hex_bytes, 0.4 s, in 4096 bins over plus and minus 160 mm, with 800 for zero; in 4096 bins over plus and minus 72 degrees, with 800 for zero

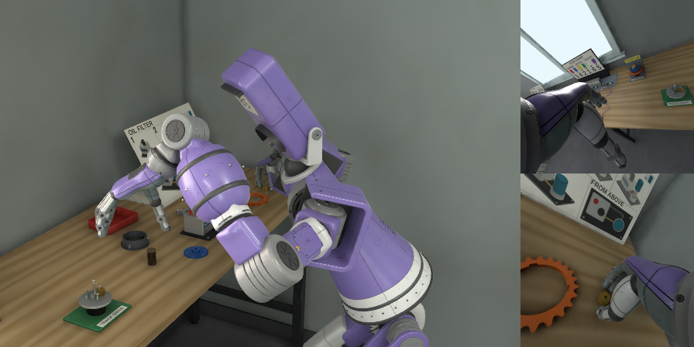R 33 917 2244, 0 100 0, -69 0 73, 38, tips 15 20 124, 24 73 125, 6 73 125, -10 40 66. L -238 553 1139, 0 100 0, 100 0 6, 96, tips 15 12 123, 21 -106 124, 4 -106 125, -13 -107 122. Base. Camera 933, 0 36 93, 100 -1 0

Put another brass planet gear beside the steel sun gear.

800800800800800800A587FE8298008007DC8018007D9800800800800800800800800800800000800800800800800800800800800800800800800800800
